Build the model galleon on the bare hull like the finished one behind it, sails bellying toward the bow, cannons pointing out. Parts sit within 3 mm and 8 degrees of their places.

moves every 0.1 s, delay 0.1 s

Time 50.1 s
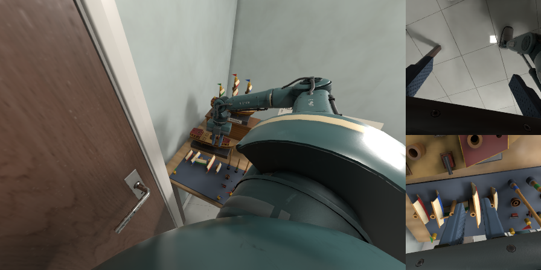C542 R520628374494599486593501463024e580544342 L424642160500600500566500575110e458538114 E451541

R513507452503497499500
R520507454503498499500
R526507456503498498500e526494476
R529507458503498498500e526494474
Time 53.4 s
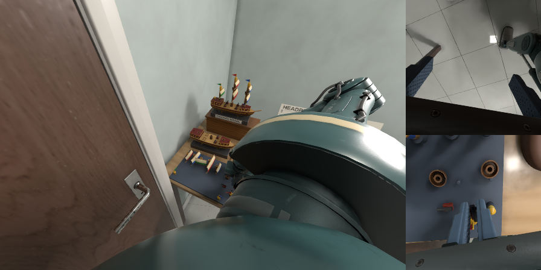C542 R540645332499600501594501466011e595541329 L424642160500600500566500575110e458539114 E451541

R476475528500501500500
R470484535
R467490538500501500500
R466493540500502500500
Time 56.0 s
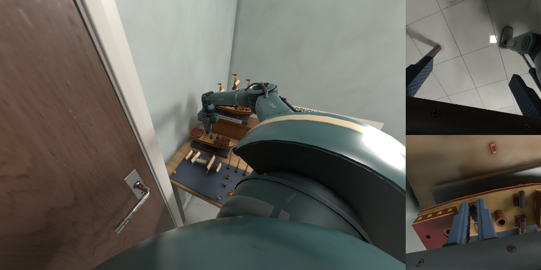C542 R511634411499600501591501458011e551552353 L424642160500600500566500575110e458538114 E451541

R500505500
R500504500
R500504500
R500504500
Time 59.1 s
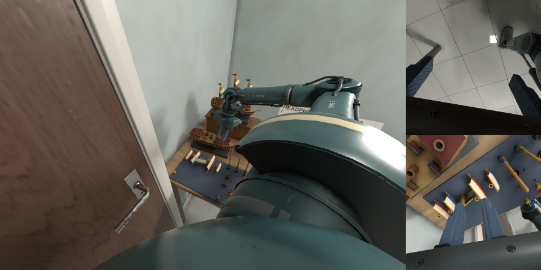C542 R525614371481597486565501424024e589542335 L424642160500600500566500575110e458538114 E451541

R519495449495513506500e536497455
R518494450495513506500e531495452
R519495451495513506500
R519495452496512507500
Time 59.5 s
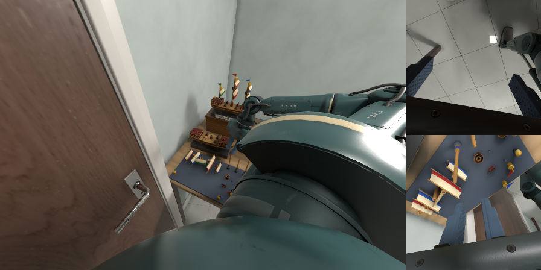C542 R534612349470594485548501412024e604539315 L424641160500600500566500575110e458538114 E451541

R519497452497512507500
R517509456497513506500e513496443
R514523462497513507500e506494457
R508537476497513508500e500489488
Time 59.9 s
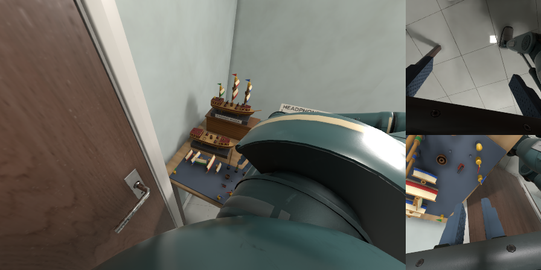C541 R541614329457589488529501404024e613535289 L424642161500600500566500575110e458538114 E451541

R503547491498512507500e497492519
R501551499498512506500e497509527
R501549501499512505500e498525519
R500538501500508504500e500525510
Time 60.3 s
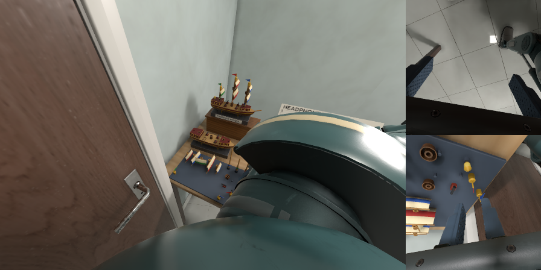C542 R543635324446584494511500401024e613534291 L424641160500600500566500575110e458538114 E451541

R500526500500504502500e499520506 Le500500500
R500513500e500509502
Re500501502
R500500500500500500500
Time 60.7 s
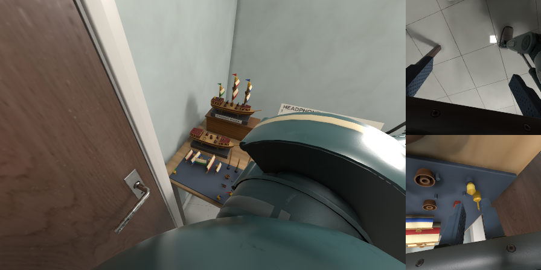C542 R542645325443582498505500400024e612543294 L424641160500600500566500575110e458538114 E451541

hold
hold
hold
Re498495509
Re496488515
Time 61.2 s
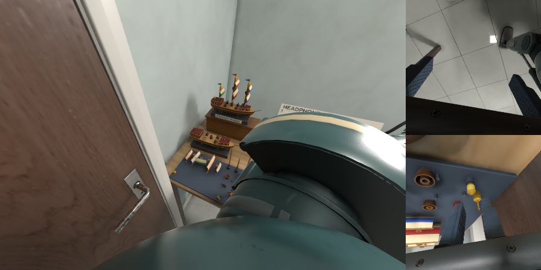C542 R542645325443582498505500400024e612543294 L424642160500600500566500575110e458538114 E451541

Re495489517
Re495490516
R500505500
R500512499
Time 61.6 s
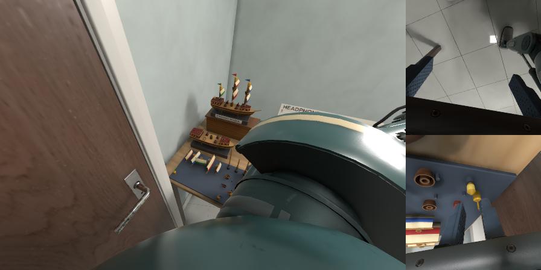C542 R542645325443582498505500400024e610539301 L424642160500600500566500575110e458538114 E451541

R498513499500500501500e494504516
R498511499e488496529
R501510500e489497525
R501506501500500499500e493497515
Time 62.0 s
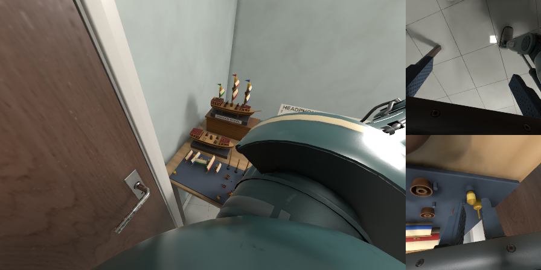C542 R542650324442581497505500400024e607540309 L424642160500600500566500575110e458538114 E451541

R501502500e496498508
Re499499502
hold
R500500500500500500485
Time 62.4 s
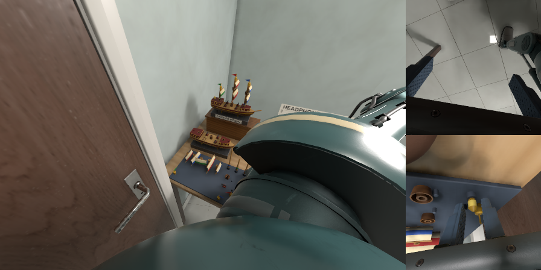C542 R542651325442582497505500400024e606540313 L424642160500600500566500575110e458538114 E451541

hold
hold
hold
R500500500500500500497
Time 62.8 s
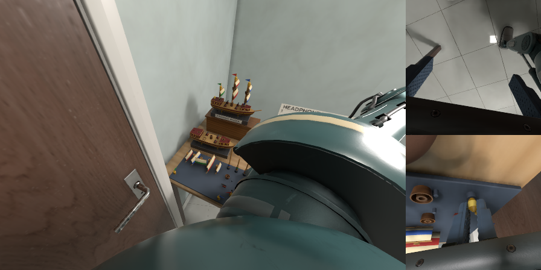C542 R542651324442582497505500400011e606539313 L424641160500600500566500575110e458538114 E451541

hold
R500500500500500500497
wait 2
R500492500
R499482500
R499469499
R500458500
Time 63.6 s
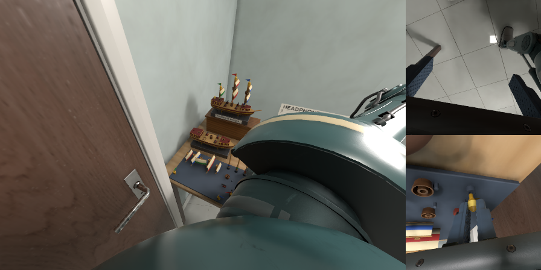C542 R542647325442582497505500400011e606536312 L424641160500600500566500575110e458538114 E451541

R500451500e496452486
R499449501500499501500
R494449508
R488455518
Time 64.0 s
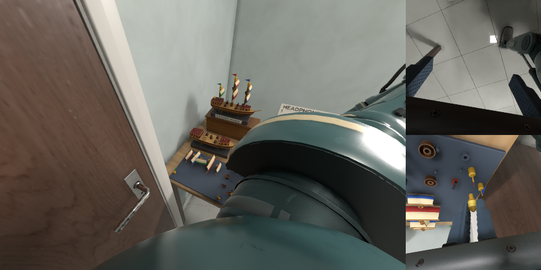C542 R542627325443582497506500400011e604516306 L424642160500600500566500575110e458538114 E451541

R480469530
R474485540
R472497545500499501500
R471502547
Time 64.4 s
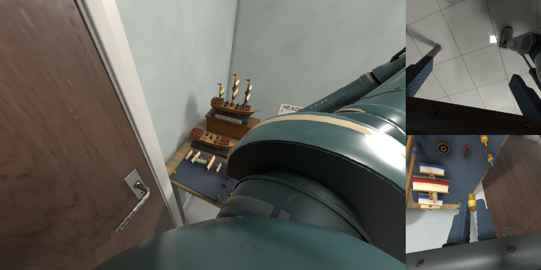C542 R534613337443582496506500400011e598507309 L424642161500600500566500575110e458538114 E451541

R471503545
R471503546
R471504546
R472504545500499500500
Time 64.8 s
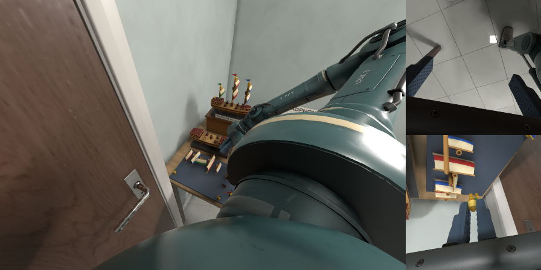C542 R521614357442582496508500400011e592515325 L424642160500600500566500575110e458538114 E451541

R471503546
R470502546
R470502546501499501500
R472503546
